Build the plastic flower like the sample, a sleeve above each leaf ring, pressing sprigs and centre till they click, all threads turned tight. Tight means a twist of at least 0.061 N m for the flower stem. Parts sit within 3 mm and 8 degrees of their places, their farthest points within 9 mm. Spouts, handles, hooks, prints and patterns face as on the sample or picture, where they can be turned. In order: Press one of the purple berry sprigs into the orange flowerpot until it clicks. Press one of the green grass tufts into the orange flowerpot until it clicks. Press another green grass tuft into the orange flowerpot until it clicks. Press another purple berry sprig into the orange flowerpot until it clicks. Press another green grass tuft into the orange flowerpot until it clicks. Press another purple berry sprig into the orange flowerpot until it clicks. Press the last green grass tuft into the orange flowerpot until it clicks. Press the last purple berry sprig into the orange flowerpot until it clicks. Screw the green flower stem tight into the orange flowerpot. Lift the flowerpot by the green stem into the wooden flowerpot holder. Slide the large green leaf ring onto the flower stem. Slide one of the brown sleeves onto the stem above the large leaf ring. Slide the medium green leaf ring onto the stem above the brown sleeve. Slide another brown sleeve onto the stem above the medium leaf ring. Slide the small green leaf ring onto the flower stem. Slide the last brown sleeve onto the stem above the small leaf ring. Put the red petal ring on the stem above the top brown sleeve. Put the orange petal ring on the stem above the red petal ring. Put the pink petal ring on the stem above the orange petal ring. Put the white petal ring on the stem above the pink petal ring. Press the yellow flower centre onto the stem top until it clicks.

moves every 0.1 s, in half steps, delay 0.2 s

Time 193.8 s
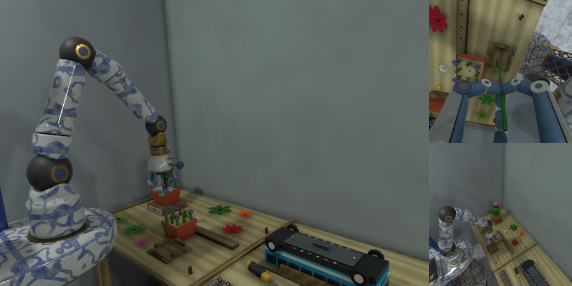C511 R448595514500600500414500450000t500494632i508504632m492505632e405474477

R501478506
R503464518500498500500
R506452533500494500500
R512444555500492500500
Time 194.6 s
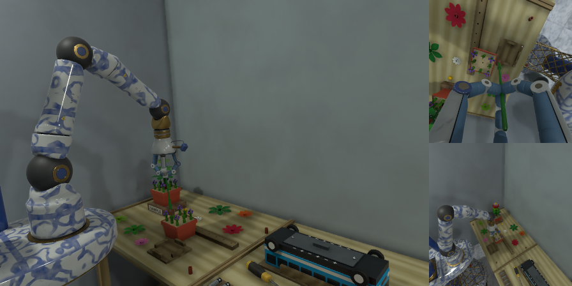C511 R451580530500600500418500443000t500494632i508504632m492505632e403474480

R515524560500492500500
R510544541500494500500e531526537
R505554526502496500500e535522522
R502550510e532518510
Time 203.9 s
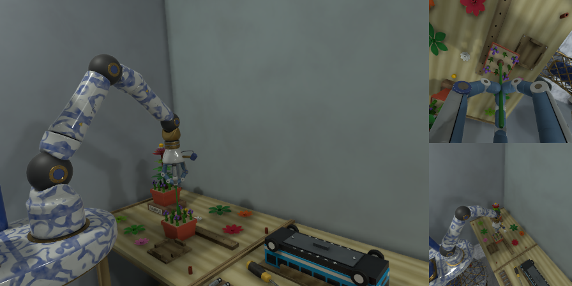C511 R455596546500600499422500437002t500492634i508505633m492505633e418485492

R500498500500612500500t500518483i475485473m525486472
R500498500500614500500
R500498500500614500500
R500498500500614500500
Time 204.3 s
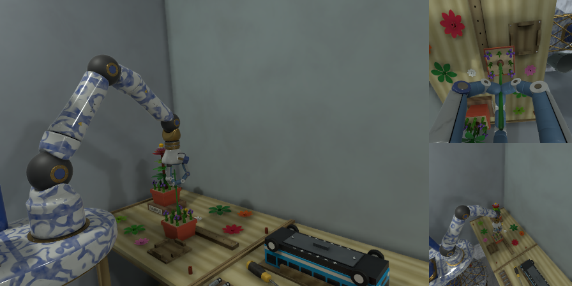C511 R455596546499600499400499505000t500492632i507504632m493504632e415485495

R500498500500612500500
R500498500500612498500
R500496500500614498500
R500496500500614500500e472506522
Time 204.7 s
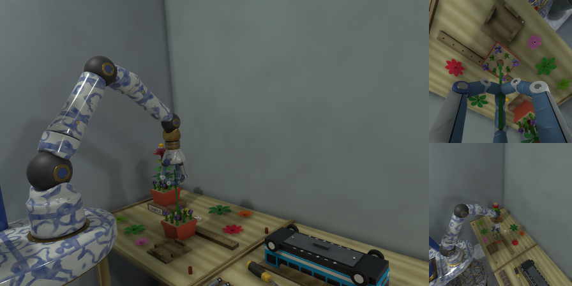C511 R455596546499600500436500577000t500492632i507504632m493504632e411485498

R502498500500614500500
R500496500500614500500
R500496500500614500500
R500498498500616500500
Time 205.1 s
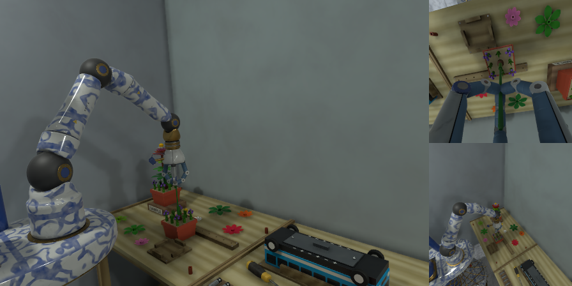C511 R455596546499600500514500599000t500492632i507504632m493504632e406487502

R500496500500614500500
R500496500500614500500e472512524
R500496500500614500500
R500496500500612498500
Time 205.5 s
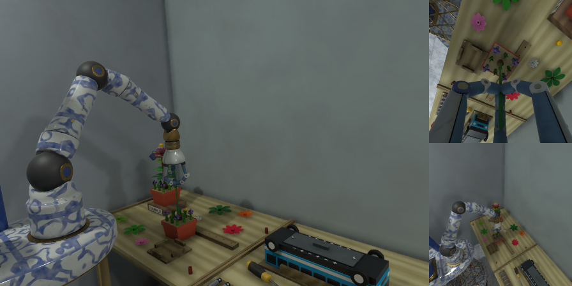C511 R455596546499600500583501555000t500492632i507504632m493504632e401489507

R502496498500614498500i476486473m526487472
R500496498500614500500
R500498500500614500500e472520526
R500496500500614500500
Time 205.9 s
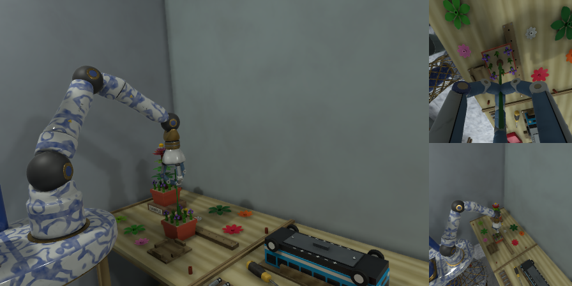C511 R455596546500600500597500476000t500492632i507504632m493504632e395492511

R500496500500614500500
R500496498500614500500
R500496500500614498500e470526526
R498496500502612498500
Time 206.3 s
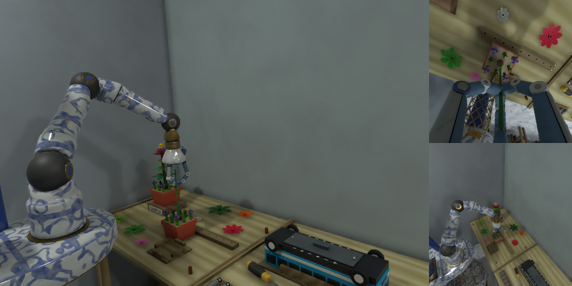C511 R455596546499600499547500412000t500492632i507504632m493504632e390496516

R498498500502612500500
R500498498500606500500t500515487i480489481m521490480e478530523
R502496500500566500500t500505496i492496494m508496494
R500496500500526500500t500499500i500500501m500500501
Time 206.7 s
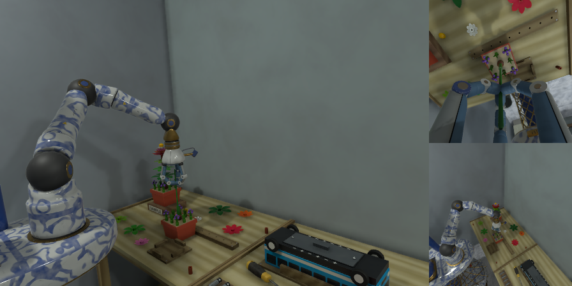C511 R455597546499600500468499405000t500492632i507504632m493504632e385502522

Rt500498500i501501500m499501500
Rt500498500i502501500m498501500
R500498500t500498499i502501499m498501499
Rt500495500i504502499m496502499
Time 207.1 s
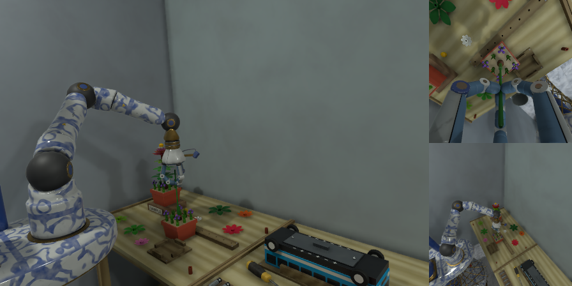C511 R455596546499600500457499410005t500490633i509505633m490505634e384503522

hold
hold
Rm499501500
hold
hold
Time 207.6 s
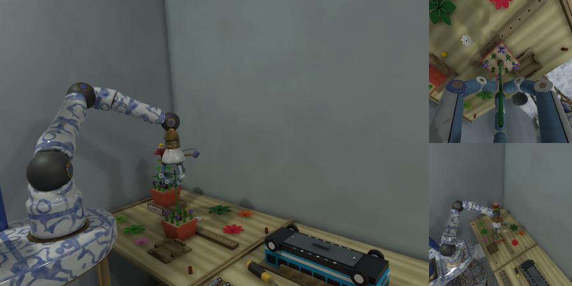C511 R455596546499600500457499410014t500485633i512507632m487507633e384503522

R500500500500454500500
R500500500500406500500
R500500500500388500500e520472478
R500500500500386500500
R500500500500386500500
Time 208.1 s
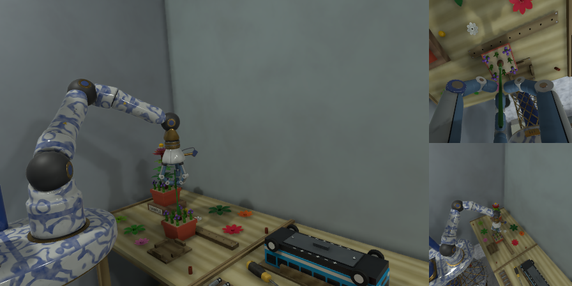C511 R455596546500600500520500402014t500485633i512507632m487507633e387499519

R502498498500388500500
R500498498500388500500e522478477
R500500500500386500500
R500500500500388500500
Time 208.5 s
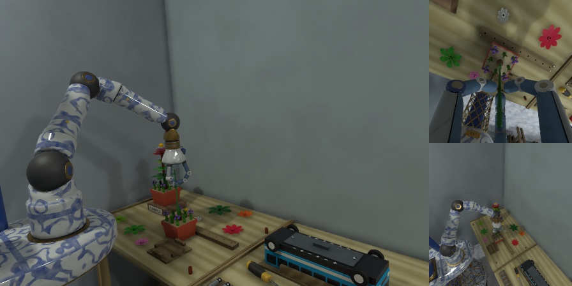C511 R455596546500600500580500441014t500485633i512507632m487507633e392494514

R500498500500388500500
R500500500498386500500
R500500500498388500500e523490481
R500500500500386502500
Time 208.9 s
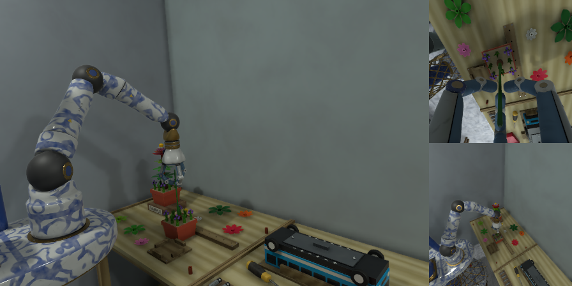C511 R455596546500600500598500519014t500485633i512507632m487507633e398490509

R500500500500388502500
R500498500500386500500
R500500500500386500500
R500500500500388500500e521494484
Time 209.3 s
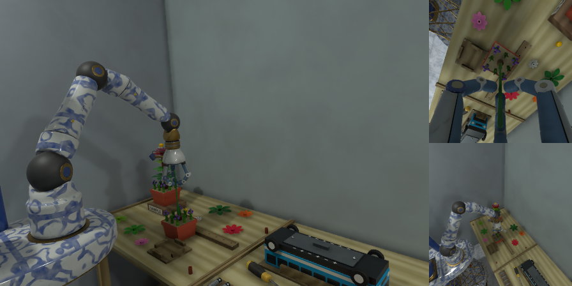C511 R455596546500600500551500586014t500485633i512507632m487507633e404487504

R500500500500388500500
R500500500500386500500
R500500498500386500500
R500498500500386500500
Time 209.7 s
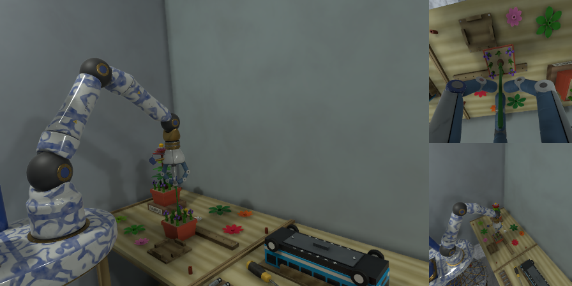C511 R455596546500600500461500592014t500485633i513507632m487507633e408486500

R500500500498386500500e520498486
R500500500498388500500
R500500500500388502500t500503500i498499500m503499500
R500500500500386502500t500505500i496498500m505498500
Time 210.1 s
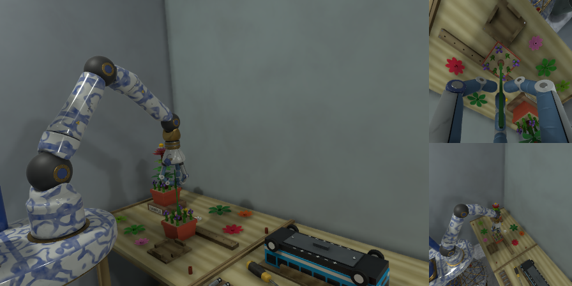C511 R455596546500600499409500542014t500485633i513507632m487507633e413485496

R500500500500386500500t500505500e517498485
R498500500502386500500t500505500i496497500m505497500
R498500500502394502500t500505500i496497500m505497500
R500500498500434500500t500500499i501500500m502498500
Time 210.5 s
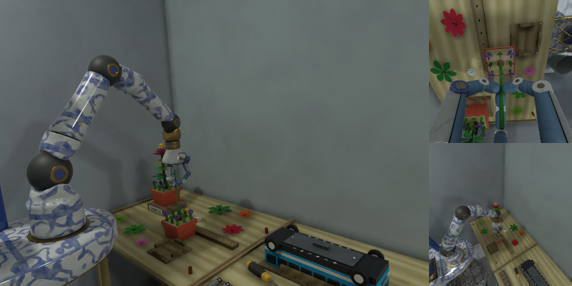C511 R455596546500600500408500461004t500490633i509506633m492505633e418485493

R500500500500482500500t500507494i490494492m510494491
R500500500500542500500t500515487i481489481m520489479
R502500500500590500500t500516487i480488480m521489478
R500498500500612500500t500514489i481489482m519490481
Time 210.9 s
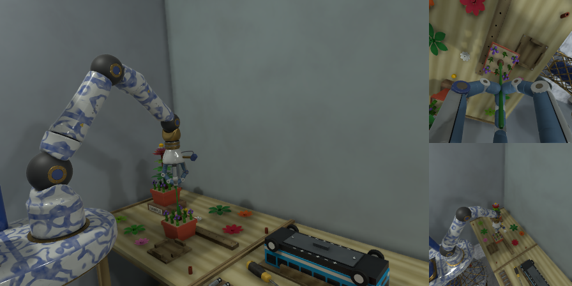C511 R455596546499600500416499446000t500492632i507505632m493503632e419485492

R500498500500614500500t500516487i479487479m521488478e472500522
R500498500500612500500t500518485i477486476m523487474
R500498500500614500500t500518484i477486474m524487473
R502498498498612500500
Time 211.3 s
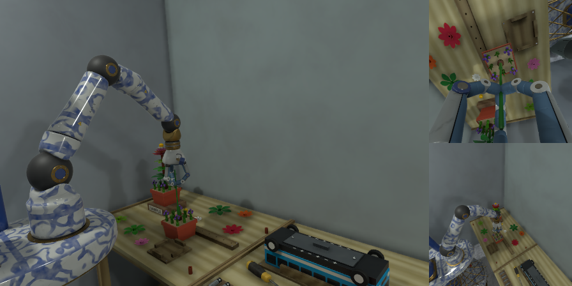C511 R455596546499600500403499526000t500493632i507505632m493504632e414485496

R500498498498614500500m524487472
R500498500500614498500
R500498500500614498500
R500496500500614500500e473506521
